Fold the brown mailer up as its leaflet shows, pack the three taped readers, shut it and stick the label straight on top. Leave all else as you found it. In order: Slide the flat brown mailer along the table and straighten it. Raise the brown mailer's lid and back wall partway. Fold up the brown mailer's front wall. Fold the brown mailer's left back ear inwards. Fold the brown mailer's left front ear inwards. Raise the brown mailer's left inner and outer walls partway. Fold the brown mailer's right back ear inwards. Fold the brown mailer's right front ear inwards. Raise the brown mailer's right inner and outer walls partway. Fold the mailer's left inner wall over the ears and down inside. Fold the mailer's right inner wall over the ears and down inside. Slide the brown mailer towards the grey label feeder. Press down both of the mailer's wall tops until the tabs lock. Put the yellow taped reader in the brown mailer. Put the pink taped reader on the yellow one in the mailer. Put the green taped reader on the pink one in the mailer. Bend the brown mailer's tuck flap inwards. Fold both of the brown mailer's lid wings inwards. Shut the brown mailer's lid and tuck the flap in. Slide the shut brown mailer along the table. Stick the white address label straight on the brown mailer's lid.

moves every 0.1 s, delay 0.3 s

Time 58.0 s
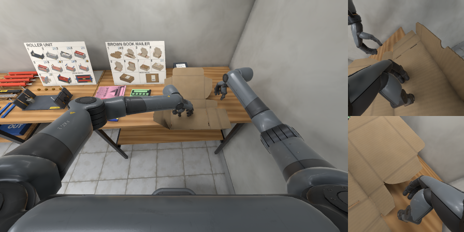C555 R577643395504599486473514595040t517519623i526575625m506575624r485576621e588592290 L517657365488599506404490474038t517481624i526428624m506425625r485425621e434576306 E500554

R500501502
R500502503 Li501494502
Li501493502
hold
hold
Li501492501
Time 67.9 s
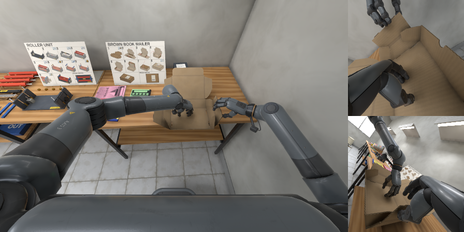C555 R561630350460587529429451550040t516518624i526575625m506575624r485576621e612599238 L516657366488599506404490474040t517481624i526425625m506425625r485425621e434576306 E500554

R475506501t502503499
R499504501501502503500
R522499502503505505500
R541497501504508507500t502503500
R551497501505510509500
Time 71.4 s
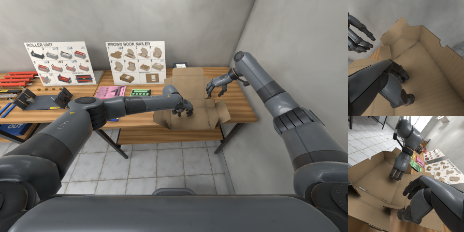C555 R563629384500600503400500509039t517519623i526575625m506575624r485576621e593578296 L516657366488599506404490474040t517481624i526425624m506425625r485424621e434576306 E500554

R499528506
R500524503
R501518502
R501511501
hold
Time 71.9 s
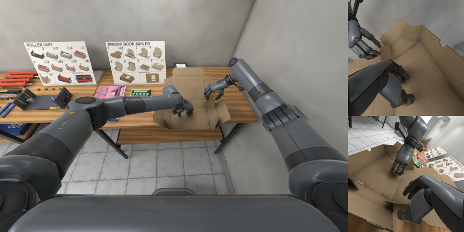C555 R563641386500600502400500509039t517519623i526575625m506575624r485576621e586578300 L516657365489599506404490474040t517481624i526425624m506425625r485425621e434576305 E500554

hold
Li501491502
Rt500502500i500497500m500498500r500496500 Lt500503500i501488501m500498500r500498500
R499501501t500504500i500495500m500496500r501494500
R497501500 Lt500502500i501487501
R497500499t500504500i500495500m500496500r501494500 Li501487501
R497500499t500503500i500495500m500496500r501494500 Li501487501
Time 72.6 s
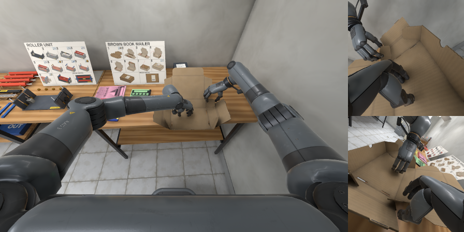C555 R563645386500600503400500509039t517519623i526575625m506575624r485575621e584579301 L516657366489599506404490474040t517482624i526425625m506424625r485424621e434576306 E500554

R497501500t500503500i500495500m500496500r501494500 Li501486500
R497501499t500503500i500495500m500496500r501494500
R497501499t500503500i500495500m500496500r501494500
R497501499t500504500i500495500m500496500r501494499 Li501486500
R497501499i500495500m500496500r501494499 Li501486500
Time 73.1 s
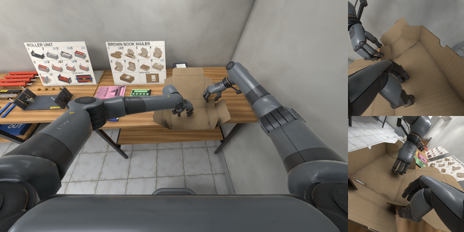C555 R561644385500600503400500509026t517525623i525567625m506568624r486565621e585580299 L516657366488599506404490474044t517484624i526424625m506423625r485423621e434576306 E500554

R497501499t500504500i500495500m500496500r501494500
R497501499t500504500i500495500m500496500 Li501485501
R496500500t500504500i500495500m500496500r500495500
R497500500t500504500i499495500m500496500
R497501499501499500500t500505500i499495500m500496500
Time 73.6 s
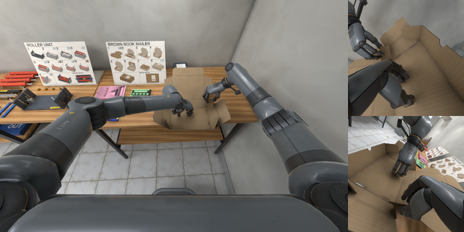C555 R559644384500600503400500509016t517529623i525559625m506562624r487556621e587582297 L516657366488599506404490474044t517484624i526423624m506423625r485423621e434576306 E500554

R498502496504500500500t500505500m500496500e515505488
R498503492507500500500t500505500m500496500
R497503489510500501500t500501500m500496500 Li501485500
R497504488513500501500t501507498i500495498m500499499 L501508499
R497506488514500500500t503522491i499486494m500496497r500498499 L500498499499501501500i501484500
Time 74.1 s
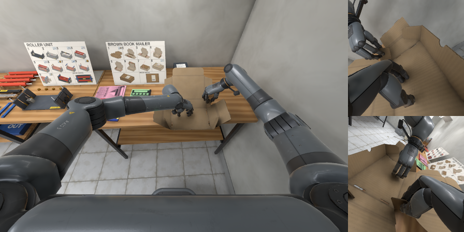C555 R557643382501600506400500509003t517535624i524552625m506556624r487552621e591584294 L516657365489599506404490474044t517484624i526423625m506423625r485423621e434576306 E500554

R496507488513500500500t505535482i498479489m500492495r500496498 L499484499499502499500
R497506490510500501500t506538479i498477488m500491495r500495498 L496466501499504496500i500497500
R497505492507499501500t506536480r500496498 L490455499498505494500i499510500
R498504495m500491496 L476458496498506494500i499513500
R498503498i498475487r500497499 L463466494498506494500i499510500e460484490
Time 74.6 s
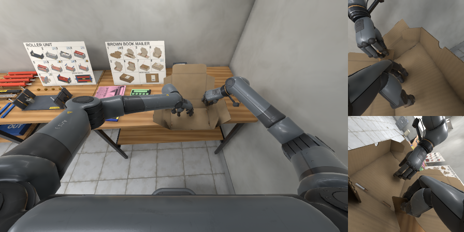C555 R554644376500596529400498509000t517538623i524551625m506553623r487551620e602591278 L515654364489599505403491476051t517484624i528409625m506423625r485423621e432575305 E500554

R499503500t506535481r500498499 L456472493498505493500e458485486
L454475493498505493500i500502500e460489482
L453479493498503494500
R502503500 L452485493498499494500
L450494494499493494500
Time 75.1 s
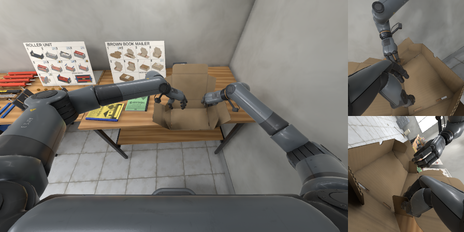C555 R554645374499593535400496508000t517539622i524552625m506553623r487549619e604592274 L502634362502600503401502486045t517484624i526421625m506423625r485423621e414566301 E500554

L448501495500489495500
L448505495500486495500e468492466
L451509496500486495500e473493467
L460521497501489495500e482503473
L470534497501492495500e491512482
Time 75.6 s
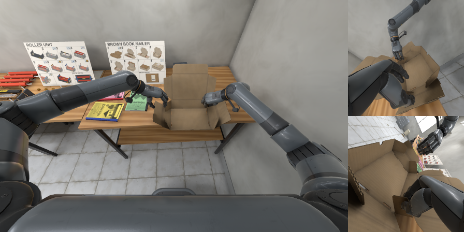C555 R554645374499594535400496508000t517539622i524552625m506553623r487549619e604592274 L476627358513599504403513479045t517484624i526422625m506423625r485423621e393564286 E500554

L483536499501496496500e498516490
Ri498474486r500499500 L493531500501499497500e503518497
L499518500
hold
L500500501
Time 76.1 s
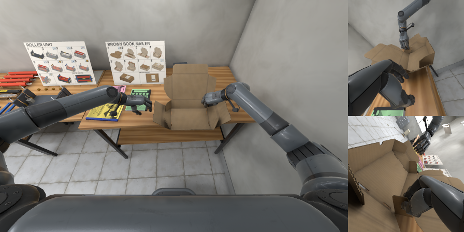C555 R554645374499594535400496508000t517539622i524552625m506553623r487549619e605592274 L457639356521597509410523462045t517484624i526422625m506423625r485423621e385566274 E500554

hold
R500503500 L502501500500500499500
R500503499 L509504500501500498500
R501503497500500499500 L517507499502500496500
R501503496501500500500 L524505498503501494500
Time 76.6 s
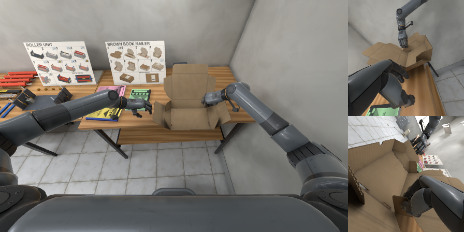C555 R554645374499593535400496508000t517539622i524552625m506553623r487550619e604592274 L457644356522597509410524463045t517484624i526422625m506423625r485423621e386569274 E500554

R501505495503500500500 L527499499503503492500
R501509492508500500500 L526490500503505491500
R501513489512500500500 L524483501503507491500
R501517487514500500500 L525482503503507492500e509508507
R502519487514500500500i498473485 L528486503502506492500m500499500
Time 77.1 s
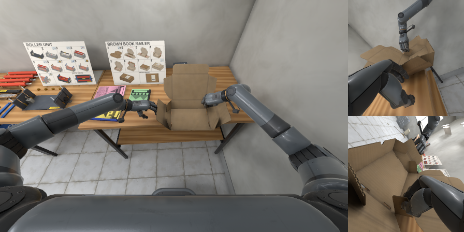C555 R554645373499592539400496508000t517539622i524552625m506553623r487550619e606593272 L466645356531594512412534465045t517484624i526422625m506423625r485423621e389575274 E500554

R502518490510500500500 L531490502502504493500
R502516494505500500500 L531496502501503495500
R502514496 L532502502
R502512498 L531509502500501501500
L528516502499502505500i500498500e516499518
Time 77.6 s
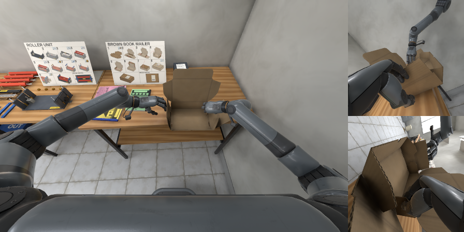C555 R554650368499579561400493507000t517539623i524552625m506552623r487551619e609598258 L482637357546588513415548477045t517484624i526422625m506423625r485423621e394581278 E500554

L524520502498503508500e517495521
L516518502498503509500i501494500
L508514501498503508500
Li501493501
L502509500499500503500i500495501
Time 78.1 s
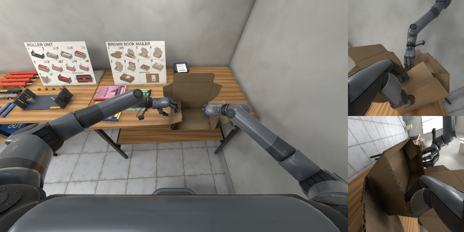C555 R554651367499578563400493506000t516539622i524552625m506552623r487552620e609599256 L496642358544589510413545480043t517484624i526427624m506422625r485423621e403583286 E500554

Lm500500501
L500508500
Rt505527488i498479490m500495498 Li500501500m500499502
R501506500t502510497i499492497m500498499r500499500 Li500503500
R501504501t500499500i500501500m500501500r500501500
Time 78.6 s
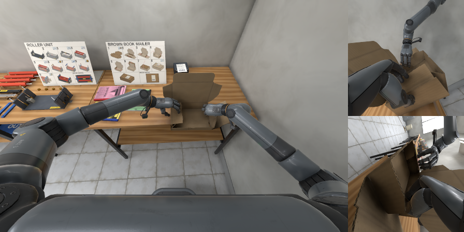C555 R554652367499578563400493506000t516539622i524552625m506552623r487552620e609599257 L498644359538592509410539482046t517484624i527420625m506423623r485423621e405581289 E500554

R501503501t500499500 Li500503500m500498503
R502498501t500499500i500502500m500502500r500502500
R501485502495501500500t500499500i500502500m500502500r500503500 Li500503499m500497503
R501472502491502500500t501496499i501509500m500506500r499507500 Lm500496503
R502467498487502501500t501488500i501515500m500512501r499509500
R504469490485502501500t501484500i502517500m500515501r499513500
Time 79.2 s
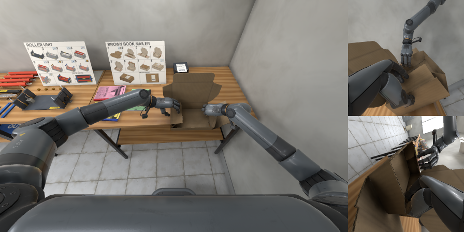C555 R554651367499579562400493507001t516536623i524554625m506554623r487553621e609598256 L498643359539592508410540482044t517484624i526422625m506424624r485423621e404581289 E500554

R507480479485502501500t500486501i501514499m500515501r499516500 Li500499501m500495503
R510494469486502501500r499511500
R511503465487502501500r499507500
R509508468488501501500i500501500m500502500
R506516480492501501500 Lm500495502
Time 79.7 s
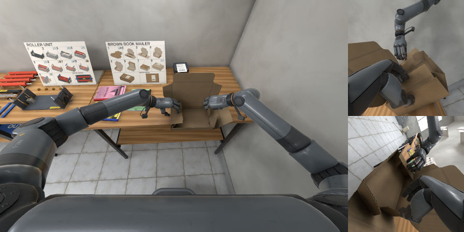C555 R556637361500590543401495512032t517522623i526571625m506570624r486568621e615591259 L498643359539592508410540482044t517484624i526423624m506424624r485423621e405581289 E500554

R504524491495500501500
R502525498498500500500
R501520501
R500511501500500500500
Li500500499
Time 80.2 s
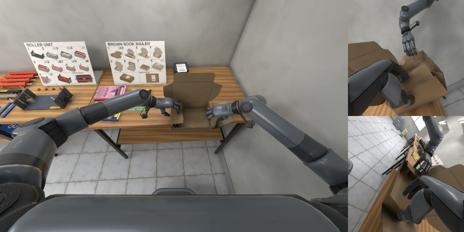C555 R560642346499596526401495515040t516518624i526575625m506575624r485575621e618588252 L498644359539592509410539482046t517484624i526423625m506420625r485423621e405581289 E500554

Lm500499501
hold
Lm500500501
hold
Li500500501m500501501
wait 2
R499500502t501505500i500496500m500496500r500496500 Lm500501501
Rt501506500i500495500m500495500r500495500 Lm500502501
R499501502 Lm500502500
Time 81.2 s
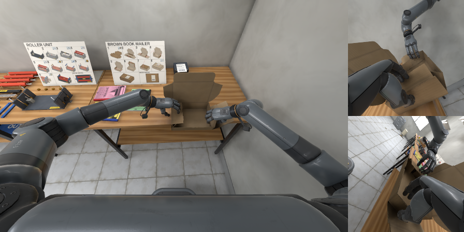C555 R560648346500596526401496515040t516518624i526575625m506575624r485575621e617590252 L498644358538592508410539482046t517484624i526422625m506421625r485423621e405581289 E500554

R499501503t500505500i500495500m500495500r500496500 Li500500499
Rt500504500i500495500m500495500r500496500 Lm500502500
R499500502t500504500m500495500r500496500 Lm500503500
R498500502t500504500i500495500m500495500r500496500
Rt500505500i500495500m500495500r500496500 Lm500503501
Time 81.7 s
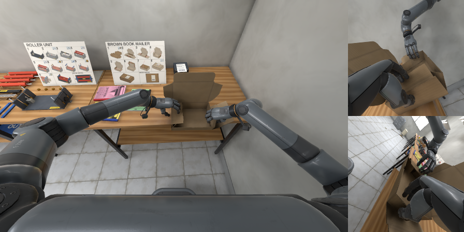C555 R559648347500596526401496515028t517524624i526569625m506569624r485569621e617590252 L498644358538592508410539482045t517484624i526423625m506421625r485423621e405581289 E500554

R499501502t500505500i500495500m500495500r500496500 Li500500501
R499501503t500505500i500495500m500495500r500496500
R499500503t499500500i500495500m500495500r500496500
R499500502i500495500m500495500r500496500 Lm500503501
R498500502t500498500i500495500m500495500r500496500
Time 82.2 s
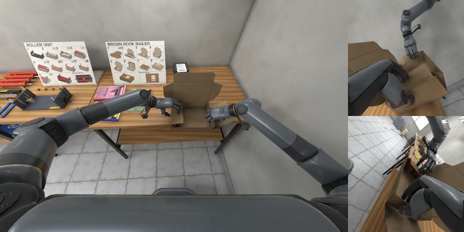C555 R558647347500596526401496515014t517530624i525561625m506561624r486563621e616591253 L498644358538592508410539482045t517484624i526422625m506422625r485423621e405581289 E500554

R498501503499500500500i500495500m500495500r500495500
R498503506495500500500t500502500m500498500r500495500
R498506509491500500500t501513497i500496498m500499499r501493500 Lm500504500
R498508511488500500500t502526491i499489495m500496497 L498506498499500501500
R497509511487500500500t505536483i499483491m500492495r501493498 L498505497499499499500
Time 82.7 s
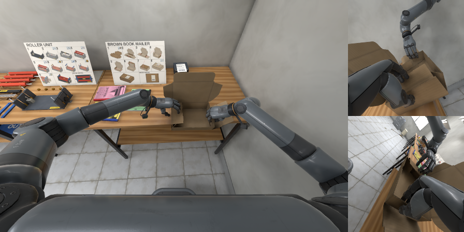C555 R557647348500597525401496515008t517529624i524554625m506554625r487557621e616591254 L498644359538592508410539482045t517484624i526423625m506422625r485423621e405581289 E500554

R497509507491500500500t505536481i499484491m500491495r501492496 L499502496500498498500
R498507502t505535481i499483491m500490495r501491496 L499500495500498498500
R499505499 L499500496500499498500m500499500
hold
Rt506535482 Lm500498500
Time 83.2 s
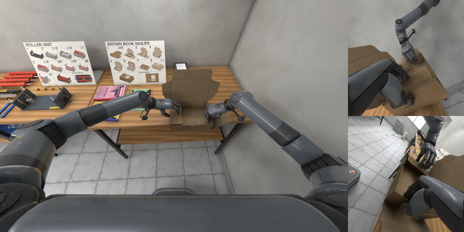C555 R556652352500600507401499515000t516537622i524549622m506552623r487554622e610592265 L498644357540591509411542480044t516485624i526423625m506425625r485423621e403582287 E500554

Lt501499500
L500502500499500501500m500498500
L499503499499500502500
L499505500499500503500
L498506500499501504500
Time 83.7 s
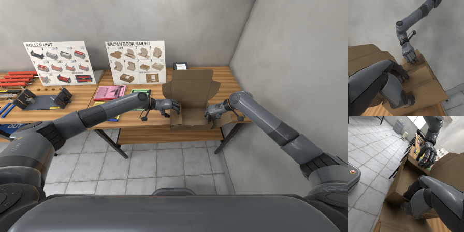C555 R556652352500600507401499515000t516537622i524549623m506552623r487554622e610592266 L498644357542590510412543480045t516485624i526423625m506423624r485423621e403583286 E500554

L499505500499501504500
L501506500499502506500
L504507501498504510500
L505509502498505513500
R499503500 L505511503498505515500m500502501e517484520
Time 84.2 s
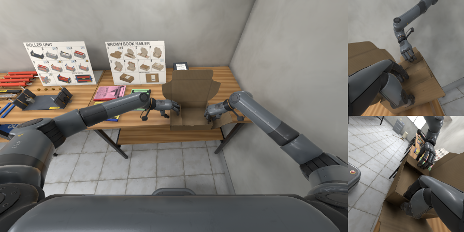C555 R556652352500600507401499515000t516537622i524549623m506552623r487554622e610592266 L498646356536593508409537480046t517484624i526423625m506421624r485423621e403581288 E500554

L504512502498506516500
L502511503498506516500
L501510502498505513500
L500507502499504510500
Rt507534482 L500504502
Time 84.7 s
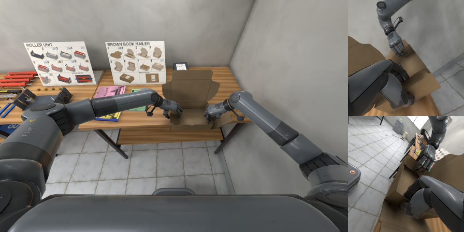C555 R556652352500600506401499515000t516537622i524549623m506552623r487554622e610592266 L499651357512599502401512489045t517484624i526423625m506422625r485423621e411575297 E500554

L500502501500500502500
Lm500501499
hold
Rt505527488i499487493m500493496r501493497 Lt500497500i500501500m500502500r500503500
R499502499t502510497i500496498m500497499r500498499 Lt500495500m500501500r500505500
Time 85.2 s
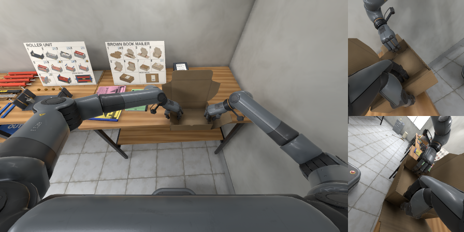C555 R556652352500600506401499515000t517537622i524549623m506552623r487554622e610592266 L499653358500600500400500493045t517484624i526423625m506422625r485423621e417573301 E500554

R499500499t500499500i500501500m500501500r500501500 Lm500500501
R500499500t500499500i500501500r500502500 Lt500494499i500505499m500502499r500502500
R500499500t500499500i500502500m500502500r500502500 Lt500493499m500503499
R500498500t500499500i500502500m500503500r500503500 L499500500i500506499m500504499
R500495500t500495500i501508501m500508500r499507500 L498501500t501492499
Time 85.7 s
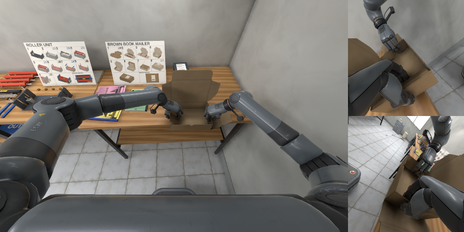C555 R556652352500600506401499515000t516535623i524550623m506553624r487554622e610592266 L499653357500600500400500493043t517482624i526423625m506423625r485426621e417572301 E500554

R500488500500499501500t500488500i501515501m500513500r499510499 L498501500t501491498m500504499r500502500
R500479500499498501500t500485500i502519501m500515500r499513499 L498501500t501490498i500506499m500505499
R502469501498498502500t500486500i502518501m500516501r499516499 L498502500t501490498
R505463503498497503500i501512501m500512501r499511500 L498502501t501490498i500506499m500504499r500502499
R512465509497496504500r499508500 L498501501t500490498i500507499m500504499r500502499
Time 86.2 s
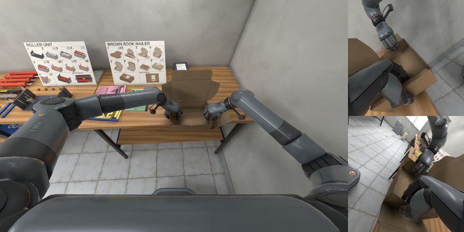C555 R556648352499600506401498514019t516527623i525561624m506563624r486563621e611591265 L498654357500600500400500493037t517479623i526426624m506425624r485427621e416573300 E500554

R520470515497496504500i500503500 L498502500t500490498i499507499m500504499
R522480517497497503500t500500501 Lt500490499i499508499m500504500r500501500
R518488514498498502500 Lt501489499m500504500
R510494508 Lt501489498i499508498m500505499r500501500
R504499503 Lt501488497i499509498m500506499
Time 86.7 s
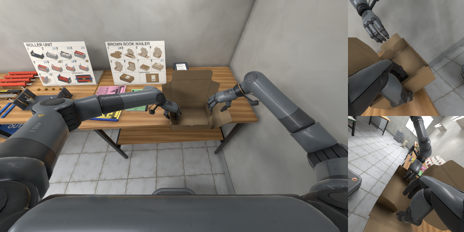C555 R562630356493600502401493508045t516516623i526577625m506577625r485578621e612585270 L497655358500600500400500493027t517473622i526430624m506429623r485429620e416573300 E500554

R501500500 Lt501488497i499510498m500506499r500502500
Lt501487497i499511498m500506499
Lt502485496i499511497m500507498
Lt502483495i499512497m500507498r500502500
Lt502482494i499513496m500508497
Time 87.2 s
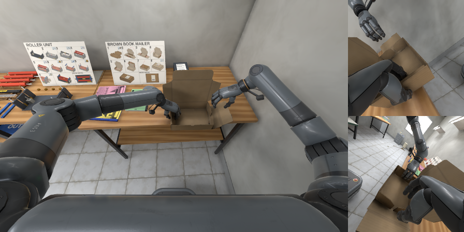C555 R566628359491600501401491507045t516516624i526577624m506577625r485578621e611583274 L497655358500600500400500493020t517469622i525433624m506432624r485431620e416573300 E500554

R500501499 Lt502481494r500502500
Lt502480493i499514496r500502500
hold
Lt503478492i499515495m500509497r500503499
Lt503477492i499516495
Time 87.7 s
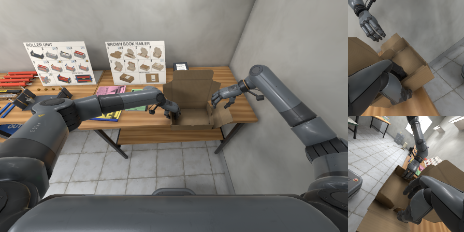C555 R566628359491600501401491507045t516516624i526577624m506577625r485578621e611583274 L497655358500600500400500493018t517469622i525435624m506433624r486433620e416573300 E500554

Lt503476491m500510497
L499501500t503475491i499516495
Lt503474490
L499501500t504473489i499517494m500510496r500502500
L499501500t504472488i499518493m500510496r500502500
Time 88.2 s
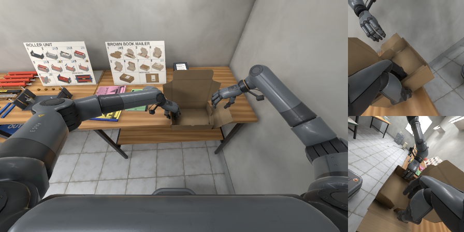C555 R566628359491600501401491507045t516516624i526577624m506577625r485578621e611584274 L497654358500600500400500493017t517468622i525436624m506435624r486434620e416573300 E500554

L499501500
Lt504474488i499518493m500510496r500503499
hold
Lt504477489i499518493m500510496r500502500
Lt504475488i499519492m500511496r500502500
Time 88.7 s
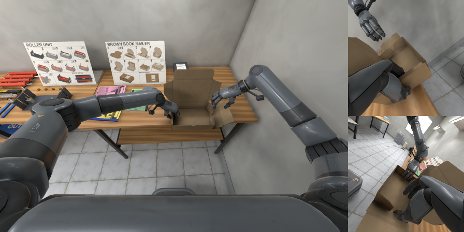C555 R566628359491600501401491507045t516516624i526577624m506577625r485578621e611583274 L496655357500600500400500493004t517460620i525440623m506439623r486436620e415573300 E500554

hold
Lt505472486i498520492m500511496r500503499
L499500500
L499499499
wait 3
R502500499500502501500 L493500500
R504501499500504501500 L486500499
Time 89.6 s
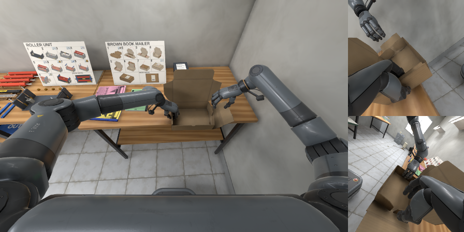C555 R566628359491600501401491507045t516516624i526577624m506577625r485578621e611584274 L496655357500600500400500493003t517461621i525441624m506440623r486439620e415573300 E500554

R505502498500505502500 L479499499
R505503497501506502500 L474499498e485494494
R507503497501508502500 L473500498
R509505497501509503500 L473500499
R509508498501509503500 L473500499
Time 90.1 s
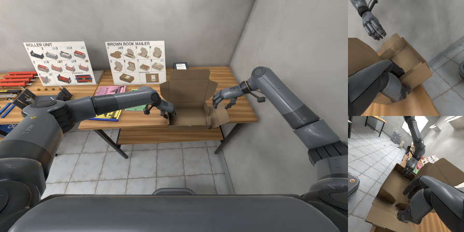C555 R568629358489599501401489513045t516516624i526577624m506577625r485578621e612584272 L489655357500600500400500493003t517461621i525441624m506440623r486439620e412573298 E500554

R509511498501508503500 L473499499
R509514498500507503500 L477500499
R509516497500506503500e502503490 L482500500
R508518498501505503500 L487500499
R507518499 L492500499t505472486m500511495r500503499
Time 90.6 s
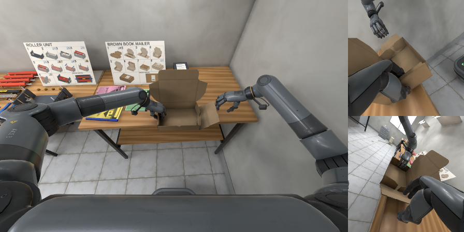C555 R572633357485599505405484528045t516516624i526578624m506577625r485578621e615586264 L475654356500600500400500493003t517461621i525441624m506440623r486439620e403571293 E500554

R504517499501501501500 L496500500
R503515500501500501500
R501509500
R500503500
R500500500
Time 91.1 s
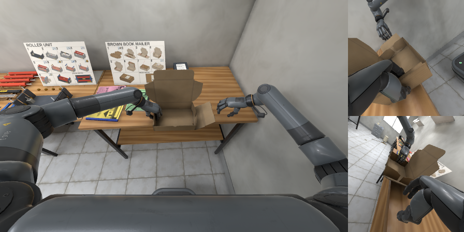C555 R576643357481598507408480534045t516516624i526578624m506577625r485578621e614589261 L470655356500600500400500493003t517461621i525441624m506440623r486439619e400570291 E500554

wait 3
R500499500
hold
hold
R500499500
Lt505473487r500504499
hold
R495503500500500501500
R487507502501500503500
R478510502502500505500
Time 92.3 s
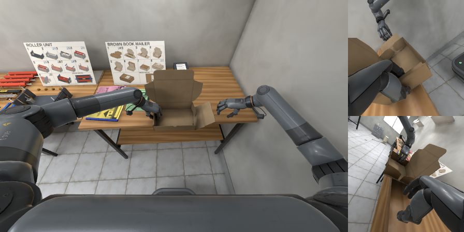C555 R576644357481598507408479533045t516516624i526578624m506577625r485578621e614590261 L470655356500600500400500493003t517461621i525442624m506440623r486439619e400570291 E500554

R472510501503499508500
R470503500503498509500
R472491500503496509500
R474482501503494508500
R475477501502493508500
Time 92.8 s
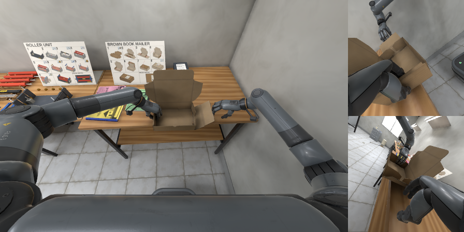C555 R567648357473596509410471532045t516516624i526577624m506577625r485578621e610594261 L470655356500600500400500493003t517461621i525442624m506441623r486440620e401570291 E500554

R474479501502493508500 Lr500504498
R471484501502494509500
R468492500502497507500e492505506
R467500499501499503500
R468507499500499500500m500501500
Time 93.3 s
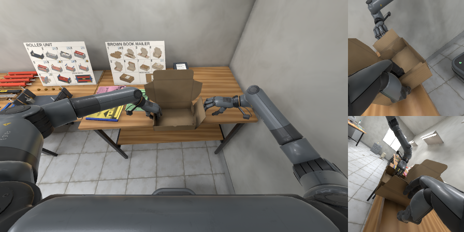C555 R552639358457590510413456521045t516516624i526577624m506577625r485578621e606597264 L470655356500600500400500493003t517461621i525442624m506441623r486440619e400570291 E500554

R471513499500499499500
R476516499499498497500
R481518499499498495500i500504501
R487515500499498493500
R493511500499497491500i500504501
